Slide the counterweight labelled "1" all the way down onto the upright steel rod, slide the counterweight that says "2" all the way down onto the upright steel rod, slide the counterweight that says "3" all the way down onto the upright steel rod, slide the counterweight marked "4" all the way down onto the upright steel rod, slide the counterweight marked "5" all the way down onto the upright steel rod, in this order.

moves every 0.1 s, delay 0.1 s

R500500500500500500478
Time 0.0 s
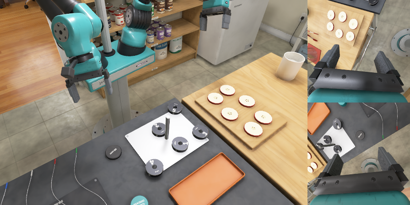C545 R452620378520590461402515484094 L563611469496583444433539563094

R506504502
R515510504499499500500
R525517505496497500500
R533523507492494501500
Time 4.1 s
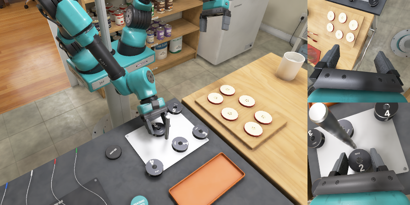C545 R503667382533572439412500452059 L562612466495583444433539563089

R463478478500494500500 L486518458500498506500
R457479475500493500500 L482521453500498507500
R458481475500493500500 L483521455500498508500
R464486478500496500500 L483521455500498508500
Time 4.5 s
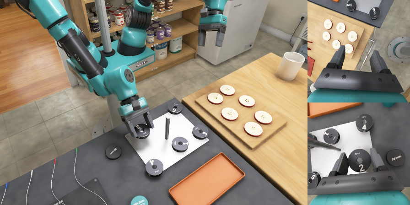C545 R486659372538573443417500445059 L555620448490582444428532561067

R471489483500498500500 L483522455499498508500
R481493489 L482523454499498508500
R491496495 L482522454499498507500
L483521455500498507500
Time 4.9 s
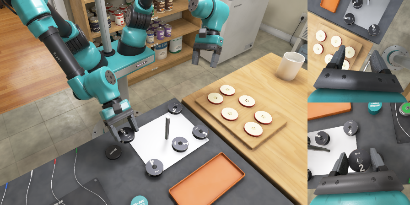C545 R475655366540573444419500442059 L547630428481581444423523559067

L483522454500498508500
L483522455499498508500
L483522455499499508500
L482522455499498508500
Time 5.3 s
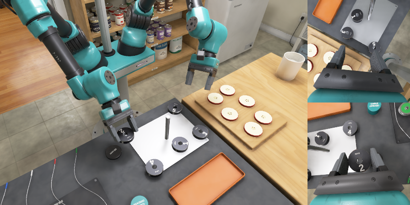C545 R475655366540573444418500442059 L539640407474578443419514557067

L482522455500498508500
L482521455500498508500
L483522455499498507500
L484522455499499505500
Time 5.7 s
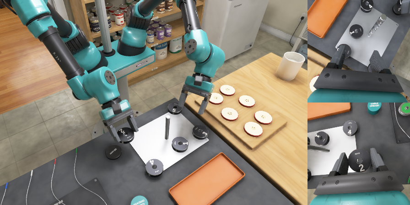C545 R475655366540573444418500442059 L531649387466575443416504554067

L484522456499499504500
L486518463
L489514471
L494509482
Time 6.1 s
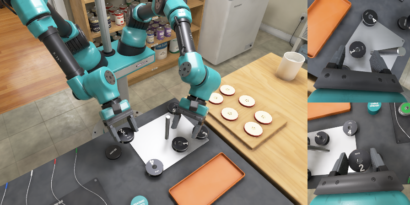C545 R475655366540573444418500442059 L524659368463573442416500554067

L498504492
hold
hold
hold
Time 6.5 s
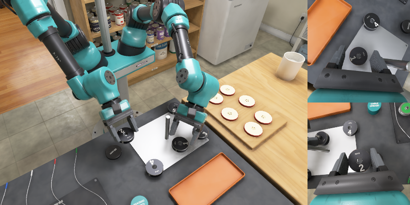C545 R475655366540573444419500442059 L523660366463572442415500553067

L500500500
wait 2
L498508499
L495516499
L495519500
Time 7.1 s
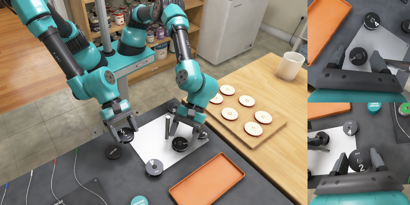C545 R475655366540573444418500442059 L522662366463572442415500553067

L497516500
L499512500
L500506500
hold
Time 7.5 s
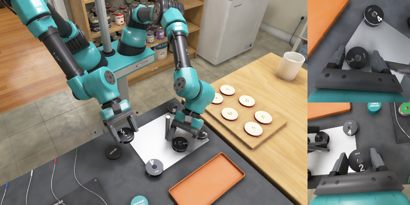C545 R475655366540573444419500442059 L521669366463572442415500553067

hold
hold
L500500500500500500480
hold
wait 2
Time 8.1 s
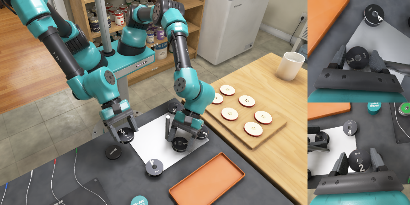C545 R475655366540573444419500442059 L521669366463572441415500553059

hold
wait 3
L502491498
L505479497500499500500
L507466495500497500500
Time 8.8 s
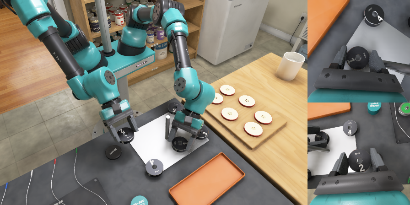C545 R475655366540573444419500442059 L521668366463572442415500553059

L507458495500495500500
L505452496500495500500
L501452499500495500500
L494456505500495500500
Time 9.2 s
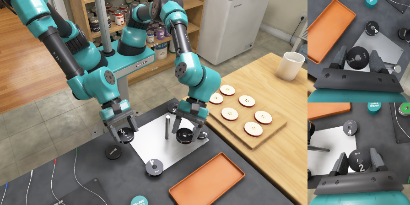C545 R475655366540573444419500442059 L524651364467573440412500548059

L485462511500495500500
L476475518500495500500
L472490521500496500500
L475501519500498500500
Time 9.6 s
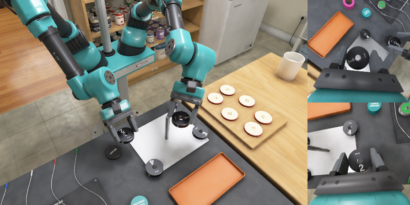C545 R475655366540573444419500442059 L517635370472572437409500540059

L483507514500499500500
L491507507
L497504502
hold
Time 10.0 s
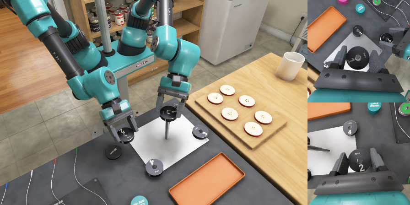C545 R475655366540573444419500442059 L510637374473572436408500539059

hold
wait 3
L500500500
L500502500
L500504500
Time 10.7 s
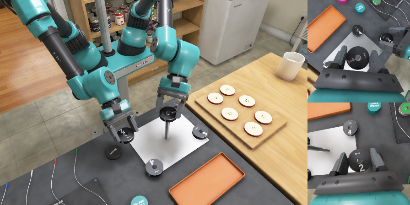C545 R475655366540573444419500442059 L510638374473572436408500539059

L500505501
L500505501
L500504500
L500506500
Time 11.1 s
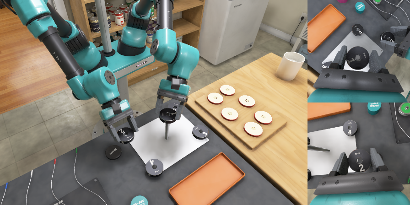C545 R475655366540573444418500442059 L510640374473572436408500539059

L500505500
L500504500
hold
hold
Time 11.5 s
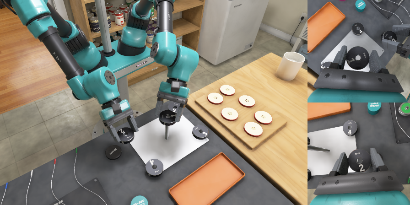C545 R475655366540573444419500442059 L510642374473572436408500539059

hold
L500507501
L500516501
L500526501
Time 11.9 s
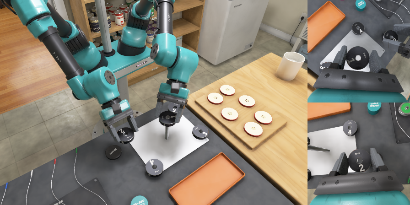C545 R475655366540573444419500442059 L510646374473572436408500539059

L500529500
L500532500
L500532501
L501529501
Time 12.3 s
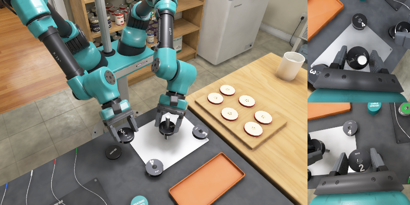C545 R475655366540573444419500442059 L510659374473572436408500539059

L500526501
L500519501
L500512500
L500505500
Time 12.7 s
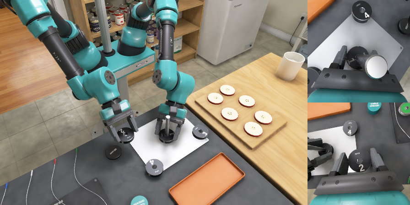C545 R475655366540573444419500442059 L510669374473572436408500539059

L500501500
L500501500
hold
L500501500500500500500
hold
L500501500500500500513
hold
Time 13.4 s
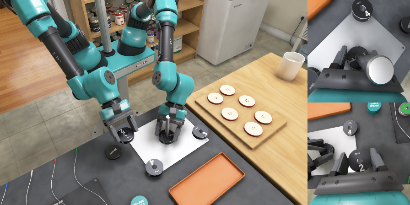C545 R475655366540573444418500442059 L510669374474572436408501539059

L500499500
hold
hold
hold
R507492502 L507495509
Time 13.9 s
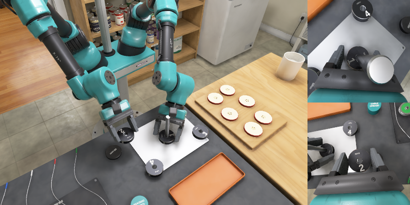C545 R475655366540573444419500442059 L510669374473572436408501539072

R516484504 L514490520501500500500
R526477507 L522484530502500500500
R533472509 L526481536503500499500
R539468511 L530478540504500498500
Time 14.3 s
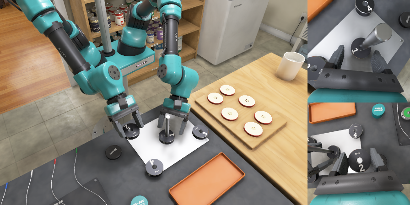C545 R482649367540573444419500442059 L516665382473573437408500539072

R540470511 L529479541505500498500
R541476511 L530479540504500499500
R540484511 L529479540504500499500
R535495510 L530479541505500498500
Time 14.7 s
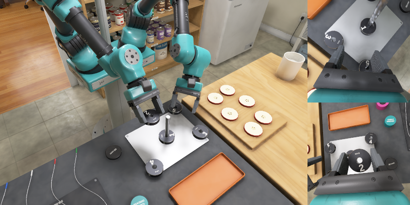C545 R502636373540573444419500442059 L531654402476577442408500539072

R526504507 L530479541504500498500
R514507503 L529480540504500499500
R505504501 L530478541504500499500
R501502501 L529478540504500499500
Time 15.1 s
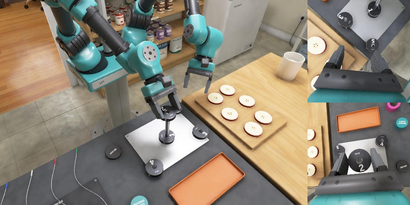C545 R511637375540573444419500442059 L542646418477581446408500539072

L529480538504500499500
L525482533
L520485527
L512491516
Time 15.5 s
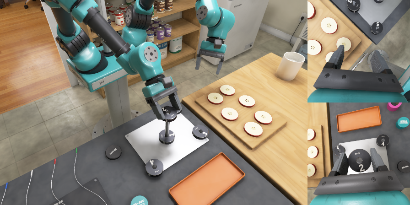C545 R512638375540573444419500442059 L555637434479584450408500539072

L505496507
hold
hold
hold
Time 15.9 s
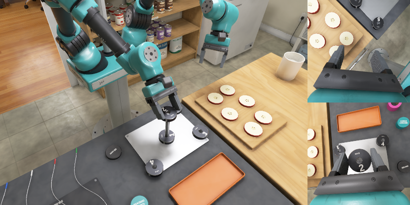C545 R511638375540573444419500442059 L558635439479584450408500539072

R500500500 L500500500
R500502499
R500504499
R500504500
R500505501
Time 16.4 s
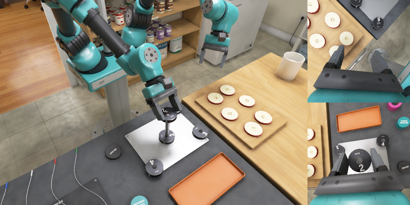C545 R512639375540573444419500442059 L558635439479584450408500539072

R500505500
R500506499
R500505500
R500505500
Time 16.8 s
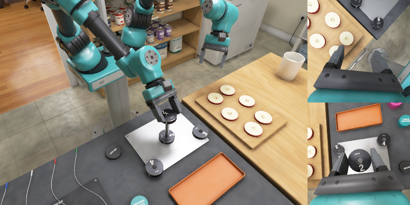C545 R512641375540572444419500442059 L558635439479584450408500539072

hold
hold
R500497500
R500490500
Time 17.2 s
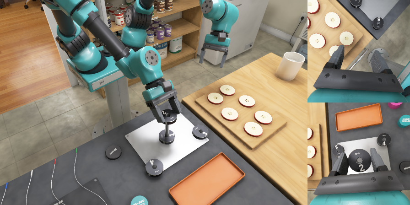C545 R512642375540572444419500442059 L558635439479584450408500539072

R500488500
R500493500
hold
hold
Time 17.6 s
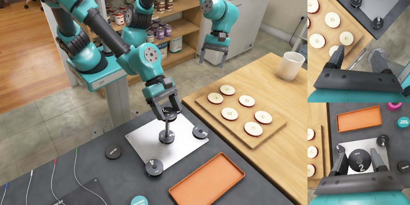C545 R512638375540573444419500442059 L558635439479584450408500539072

hold
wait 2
R500499500501500501500
R500499500504500502500
R500501500504500501500
